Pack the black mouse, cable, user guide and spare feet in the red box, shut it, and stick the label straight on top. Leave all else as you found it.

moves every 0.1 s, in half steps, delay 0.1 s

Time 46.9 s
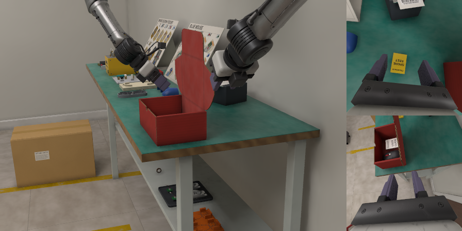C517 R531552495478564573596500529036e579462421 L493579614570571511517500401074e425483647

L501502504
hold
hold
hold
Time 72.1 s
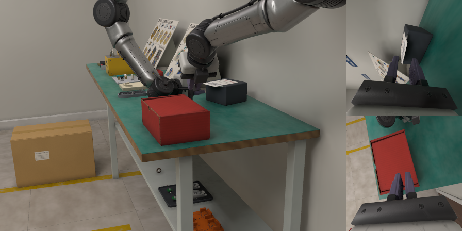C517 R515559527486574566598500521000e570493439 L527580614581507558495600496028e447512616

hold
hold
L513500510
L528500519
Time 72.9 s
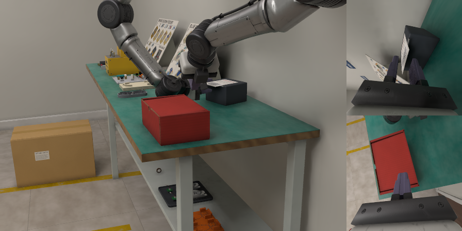C517 R515560527486574566598500521000e569493439 L534580620581506558495600496028e451514619

L511500507
L505500503
hold
hold
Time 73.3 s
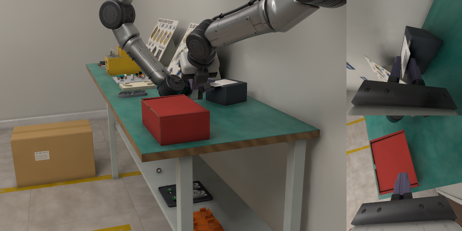C517 R515559527486574566598500521000e570493439 L536580621581507558495600496010e452514619

hold
hold
hold
hold
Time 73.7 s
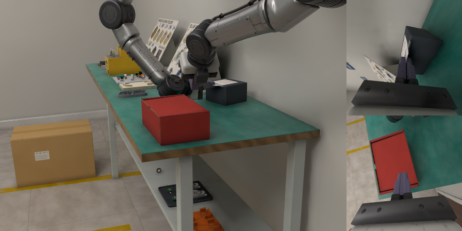C517 R515560527486574566598500521000e570493439 L536580621581507558495600496000e452514619

L493484495
L485468491
L476460486
L475456481
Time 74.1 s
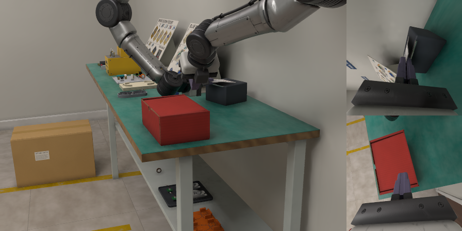C517 R515560527486574566598500521000e570493439 L533574619581507558494600496000e447511620

L470450475500500500500
L462448464500502500500
L455456446501506502500
L454466429500508503500
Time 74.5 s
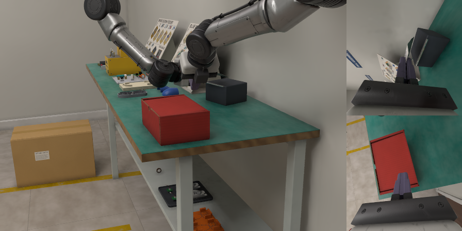C517 R515560527486574566598500521000e570493439 L526564613582507557494600496000e439507620

L455476413498510501500
L455482403498514501500
L455486401498514501500
L456488402498512501500
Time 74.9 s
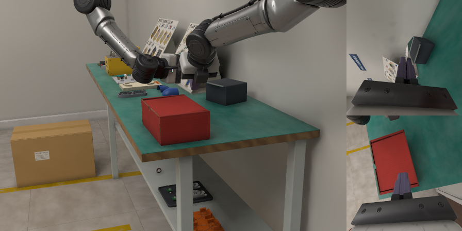C517 R515560527486574565598500521000e570493439 L515559591587510548491599495000e431502613

L457490399498512501500e492494463
L457494399498512501500
L458498401500512503500
L457502399500512503500
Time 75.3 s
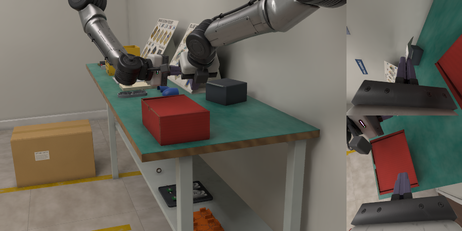C517 R515560527486574566598500521000e569493439 L506557569591512540489599495000e429500603

L455510401498510504500
L457516404498510504500
L464518416500510503500
L471518431500508503500
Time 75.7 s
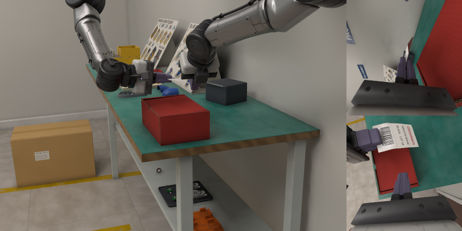C517 R515560527486574565598500521000e570493439 L496560548593514533487599495000e431500591

L480514452500506503500
L487508470
L493504488
L499502496
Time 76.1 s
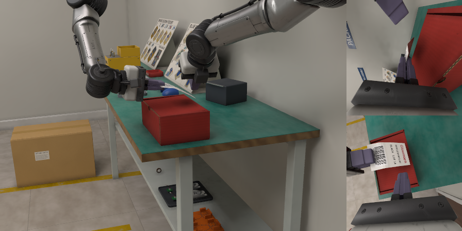C517 R515560527486574565598500521000e570493439 L493562540594515531485599496000e433501585

hold
hold
hold
R495506519 L498516501
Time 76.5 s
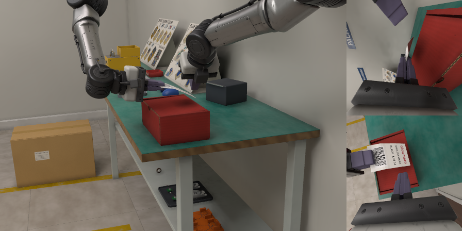C517 R515560527486574566598500521000e569493439 L493562540594515531485599495000e434501585

R489512541 L497530500
R485514555 L498532501
R485516558 L494528499
R483518556 L493528498
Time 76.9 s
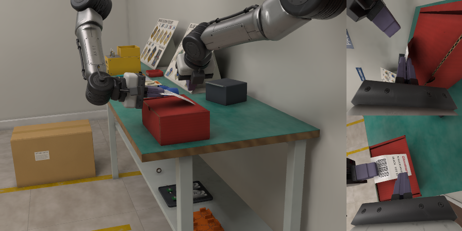C517 R513562536486574566598500521000e568499445 L493568540594515531486599496000e437503583

R485520555 L493526498
R487528545 L493522498
R492534532 L496518498
R495534519 L499510498
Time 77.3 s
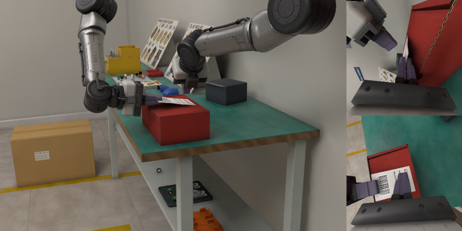C517 R509569548486574566598500521000e565509457 L491574540594515531486599496000e443505579

R499532508
R500526503
R500520500
R500510500
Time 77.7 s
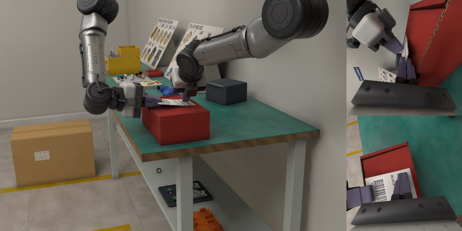C517 R509574549486574566598500521000e564510460 L491574540594515531485599495000e443505579

R500508500 L500500500500500500510
L500500500500500500509
hold
hold
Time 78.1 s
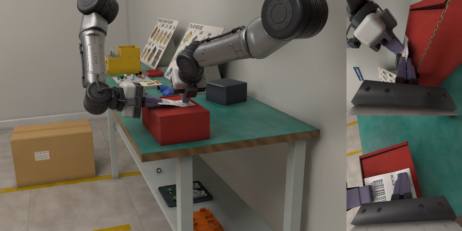C517 R509574549486574566598500521000e564510460 L491574540594515531485599495000e443505579

hold
hold
hold
hold
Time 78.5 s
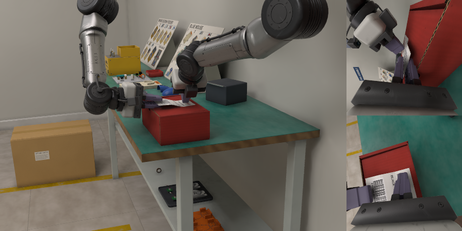C517 R509574549486574566598500521000e564510460 L491574540594515531485599495009e443505579

L481500495
L460498488
L445494482
L438488483498500501500
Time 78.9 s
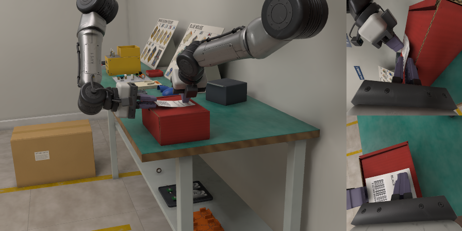C517 R509574549486574566598500521000e564510460 L484574537594515531485599495009e443504576

L431482496490502503500
L422476511482502506500
L430476534475502510500
R499504498 L449480548467502510500
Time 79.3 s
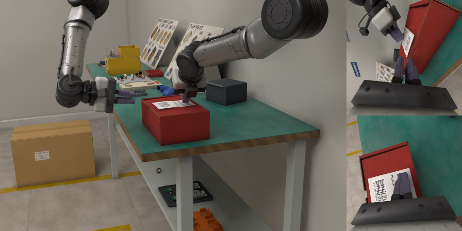C517 R509574549486574566598500521000e564510460 L469569539593523527481597483009e431498582

R493490498 L458482556465502510500
R485474494 L461482554465504510500
R469478489 L461482554466504512500
R457494488 L462484555466502512500
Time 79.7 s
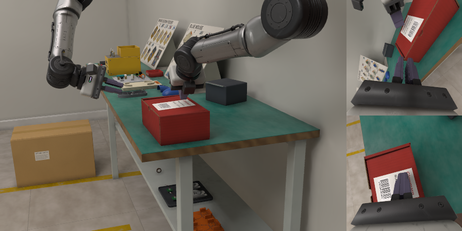C517 R506571548486574565598500521000e562510458 L460565551591537517472587459009e420491602

R463508488 L464484551467502510500
R477516493 L467486546471502508500
R493522498 L479490534478502507500
R497522500 L485492522485502504500
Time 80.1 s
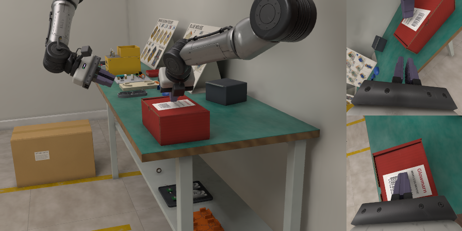C517 R500574546486574566598500521000e557511458 L453562561588546506466573441009e416485618

L492496509
R500508497
hold
R499504498
R495488497
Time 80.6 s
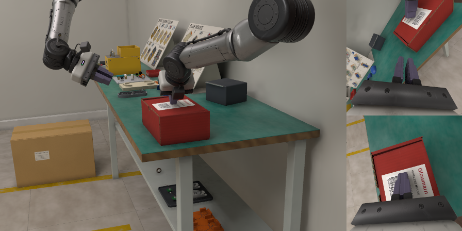C517 R500575546486574566598500521000e557511458 L452562562588547504465571439009e415484620

R485474494
R469478489
R459492487
R463508488 L498500501
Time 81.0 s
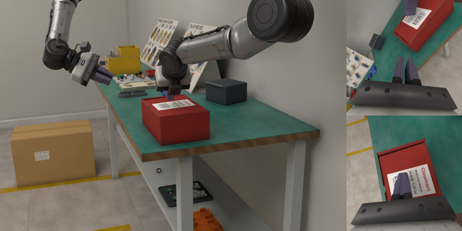C517 R496571545486574565598500521000e555511457 L452562562588547505465572439009e415485620

R477518493
R490522497
R499520498
R500512500
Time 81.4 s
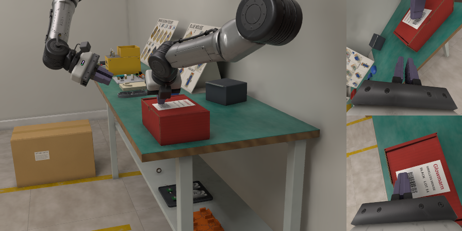C517 R491575543486574566598500521000e550512457 L452562562588547505465572439009e415484620

hold
hold
R502482499 L500500500500500500540
R504460492500500500540 L500500500500500500540
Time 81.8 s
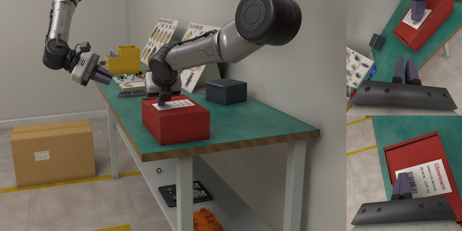C517 R491574543486574566598500521000e550512457 L452562562588547505465572440009e416485620

R515444470500500500540 L500500500500500500540
R526438446500500500540 L500500500500500500540
R531438430500500500540 L502500499500500500534
R535442424500500500540
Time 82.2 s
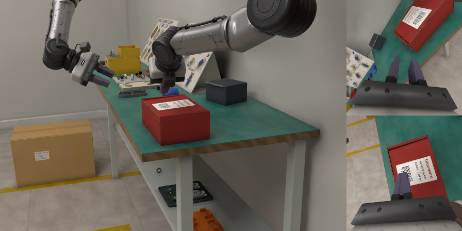C517 R496561533486574565598500521006e556504445 L452562562588547505465572440034e415485620

R536444423500500500540
R536446426502500499535
R531454435
R524462446
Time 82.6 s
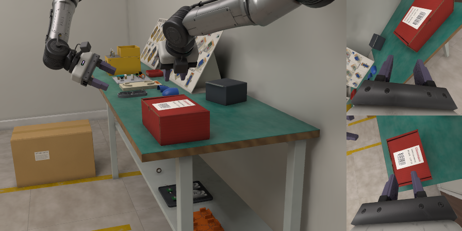C517 R502550519486574566598500521037e562492434 L452562562588547505465572440050e415484620

R517472464
R510482477
R504492489
hold
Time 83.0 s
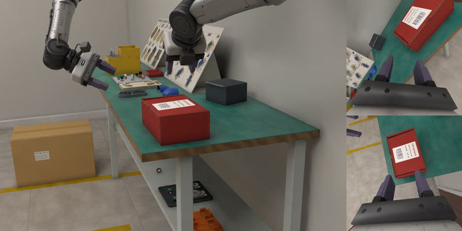C517 R506545511486574566598500521050e565481426 L452562562588547505465572440050e415485620

hold
hold
hold
hold
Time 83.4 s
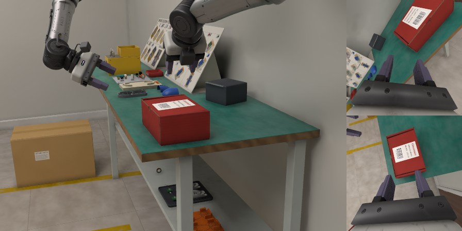C517 R506545511486574566598500521050e565481426 L452562562588547505465572440050e415485620

hold
hold
hold
hold
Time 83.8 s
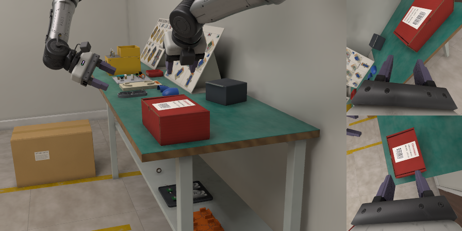C517 R506545511486574566598500521050e565481426 L452562562588547505465572440050e415485620

done
